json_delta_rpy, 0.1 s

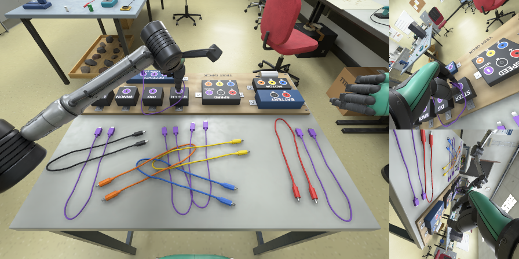R 475 -345 133, 80 21 -56, -26 97 0, 12, tips 15 27 124, 15 66 125, 7 43 74, -10 40 66, -21 39 60. L 613 49 72, 13 2 -99, -99 0 -13, 1, tips 14 -35 125, 16 -59 125, 7 -45 62, -10 -43 56, -22 -42 51. Base. Head 0 40. Camera 161 0 400, 64 0 -77, 0 -100 0

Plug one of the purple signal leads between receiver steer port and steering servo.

{"left": {"position": {"x": -0.1, "y": 0.6, "z": -1.3}, "rotation": {"roll": 0.0, "pitch": 0.7, "yaw": -0.1}, "grip": 0.00}}
